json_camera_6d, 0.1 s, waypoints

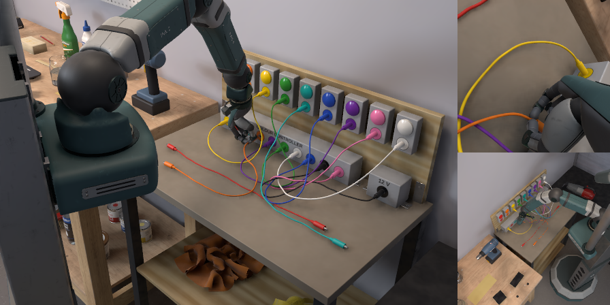R 67 -27 1563, 52 82 22, -47 6 88, 0, tips 17 38 106, 20 54 109, 6 45 62. Base. Camera 1656, -1 -86 -51
{"arm": {"position": [0.067, -0.027, 1.563], "rotation": [-0.713, 0.565, -0.416, -0.467, 0.059, 0.882], "gripper": 0.000, "thumb": [0.017, 0.038, 0.106], "index": [0.020, 0.054, 0.109], "middle": [0.006, 0.045, 0.062]}, "base": [0.000, 0.000, 0.000]}

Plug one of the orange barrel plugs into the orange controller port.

{"arm": {"position": [0.068, -0.027, 1.564], "rotation": [-0.713, 0.564, -0.416, -0.469, 0.058, 0.882], "gripper": 0.001, "thumb": [0.018, 0.043, 0.104], "index": [0.020, 0.049, 0.106], "middle": [0.006, 0.045, 0.062]}, "base": [0.000, 0.000, 0.000]}
